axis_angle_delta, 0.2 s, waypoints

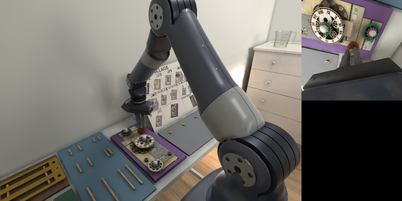R 554 -55 65, -1 0 -100, 86 51 -1, 15. Base. Camera -15 310 537, 71 -54 -46, -63 -77 -7

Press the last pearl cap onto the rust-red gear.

position: 0.5 0.3 0.0; rotation: 0.34 -0.94 0.01 0.3; gripper: 0.0
base: 0.0 0.0 0.0
